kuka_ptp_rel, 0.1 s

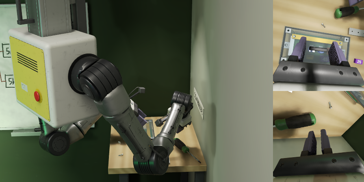R joints 24 4 -26 94 28 -88 30, 541 -36 89, 27 39 -88, -8 92 39, 15. L joints -1 -9 -1 119 17 -81 145, 464 118 93, 57 -42 -70, -59 -81 0, 57. Torso joints 456. Base. Camera -624 -1296 884, 56 75 -34, 80 -61 -2

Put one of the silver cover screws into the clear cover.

R: PTP_REL {A1 2.49, A2 -1.31, A3 -3.56, A4 -2.67, A5 -0.93, A6 -3.93, A7 -1.44}
L: PTP_REL {A1 0.25, A2 1.08, A3 1.67, A4 0.55, A5 1.86, A6 -1.07, A7 -0.50}
